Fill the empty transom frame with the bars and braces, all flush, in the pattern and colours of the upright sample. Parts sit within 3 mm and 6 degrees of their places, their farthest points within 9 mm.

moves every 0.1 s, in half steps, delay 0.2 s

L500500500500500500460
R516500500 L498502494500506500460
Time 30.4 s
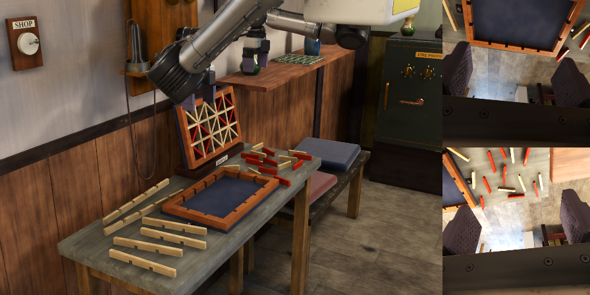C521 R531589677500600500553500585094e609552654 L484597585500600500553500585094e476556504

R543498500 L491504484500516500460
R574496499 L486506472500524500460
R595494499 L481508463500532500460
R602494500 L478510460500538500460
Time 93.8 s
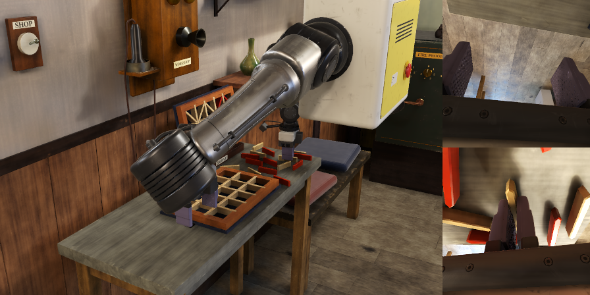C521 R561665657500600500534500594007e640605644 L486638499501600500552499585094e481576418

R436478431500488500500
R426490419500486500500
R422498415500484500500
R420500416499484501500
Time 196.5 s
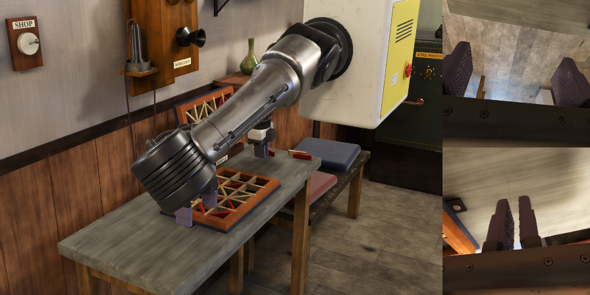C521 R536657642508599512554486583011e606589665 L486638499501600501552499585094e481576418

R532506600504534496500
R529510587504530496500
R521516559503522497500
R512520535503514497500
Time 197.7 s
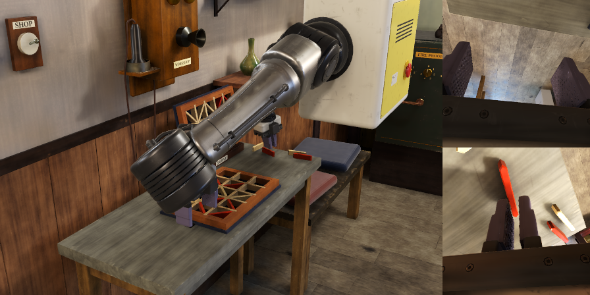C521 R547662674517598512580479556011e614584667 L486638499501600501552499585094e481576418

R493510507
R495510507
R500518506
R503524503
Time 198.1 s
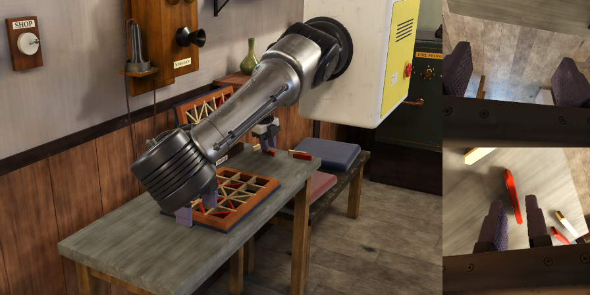C521 R545664675517598512580479556024e611585667 L486638499501600501552499585094e481576418

R503518500
hold
hold
hold
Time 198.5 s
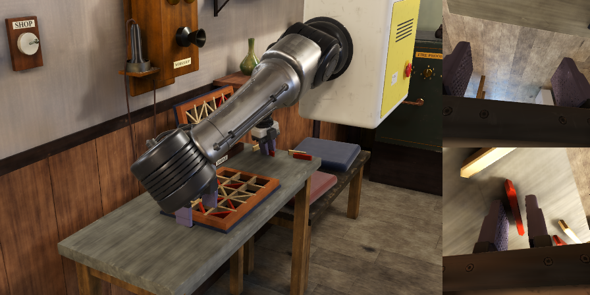C521 R545668676517598512580479556024e611587666 L486638499501600501552499585094e481576418

R500500500500500500476
hold
hold
hold
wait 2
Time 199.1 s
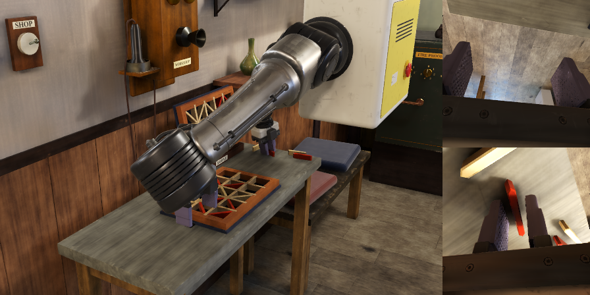C521 R545668676517598512580479556023e611587666 L486638499501600501552499585094e481576418

hold
hold
hold
hold
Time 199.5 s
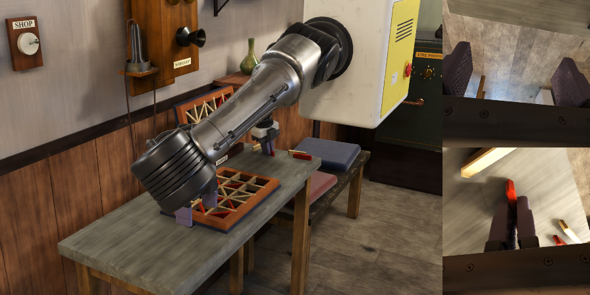C521 R545667676517598512580479556007e611587666 L486638499501600501552499585094e481576418

R500472500
R499444496
R490440477499504501500
R479458449498510504500
R467478420495514507500
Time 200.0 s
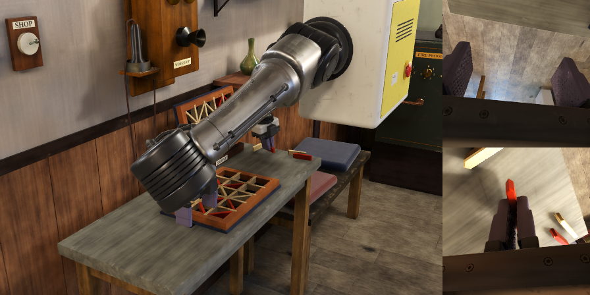C521 R545662675517598512580479556007e612584667 L486638499501600501552499585094e481576418

R462492403495514507500
R461498398495514507500
R461500398495516507500e465532485
R459500400495516507500e461532484
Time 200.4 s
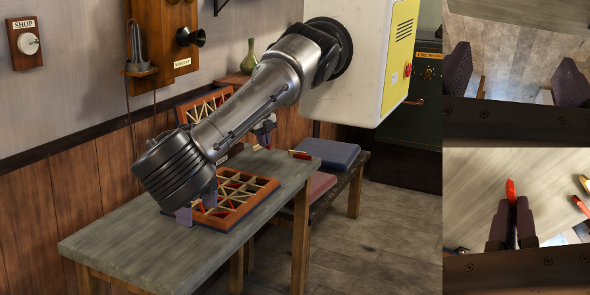C521 R539656660514599508586484549007e610586666 L486638499501600500552499585094e481576418

R459500400497516508500
R458502398497514508500
R459502397497514508500
R459502397497516508500
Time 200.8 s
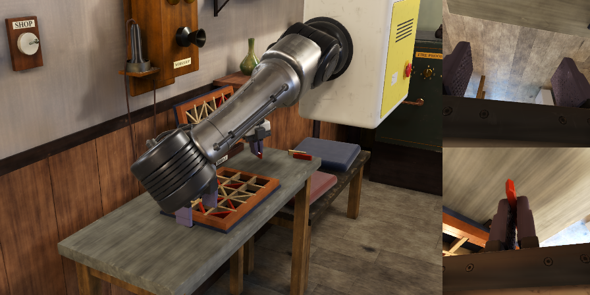C521 R530656639509599504591490539007e602594662 L486638499501600501552499585094e481576418

R461502401497516508500
R466508413497512508500e457536463
R473514430497510505500
R481516458498508504500
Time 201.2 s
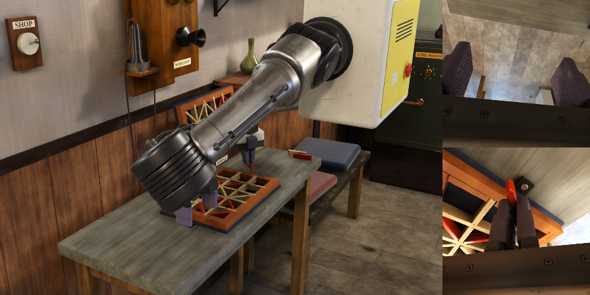C521 R522656617503600501596496529007e592604654 L486638499501600500552499585094e481576418

R491516481
R498510494
hold
hold
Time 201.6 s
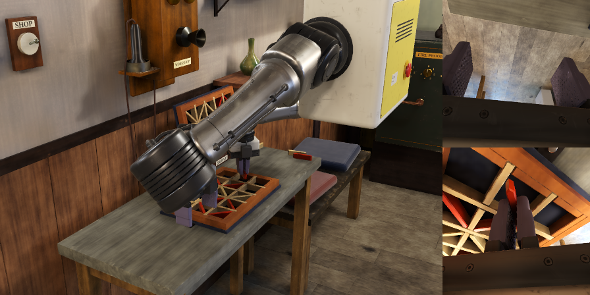C521 R517659607500600500597500523007e587608649 L486638499501600500552499585094e481576418

hold
R501504501500500494500
R504508502504502489500
R501508501
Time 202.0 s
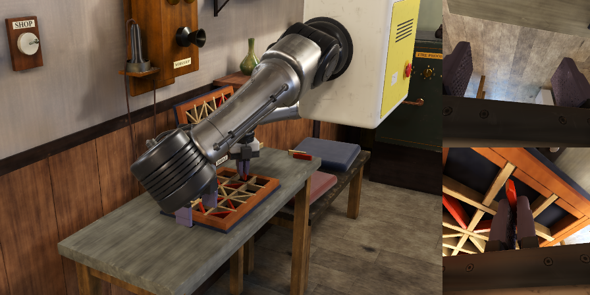C521 R517660607501600500597499524007e587609649 L486638499501600501552499585094e481576418

R499510499500500497500
R500518500
R503526500
R503528500
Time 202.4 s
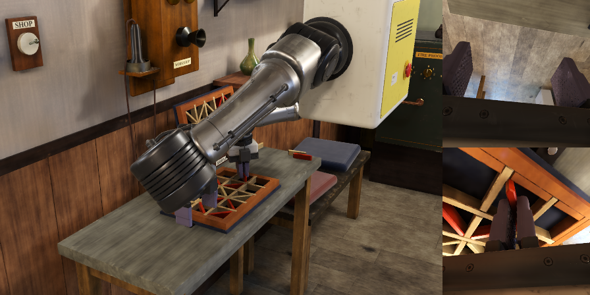C521 R518662607505600501597494523007e585609647 L486638499501600501552499585094e481576418

R503524500501500499500
hold
R501504501
R501502501500500500500
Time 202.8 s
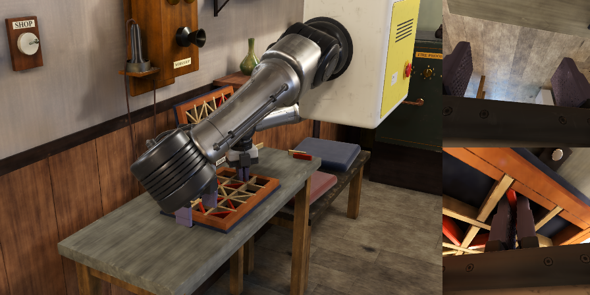C521 R518666607506600501597494523007e586611646 L486638499501600501552499585094e481576418

hold
hold
R501502501500500500510
R501502501500500500503
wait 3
R500502500
hold
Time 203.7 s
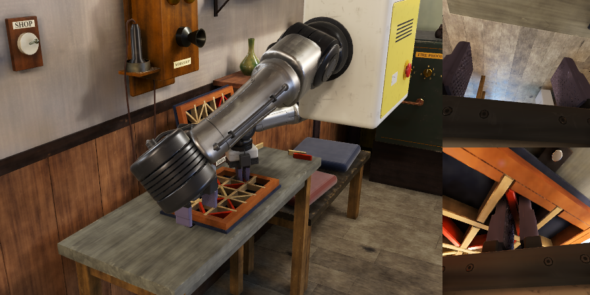C521 R518666607506600501597494523010e586611646 L486638499501600501552499585094e481576418

hold
hold
R500474500
R504450504500498500500
R524456524500490500500
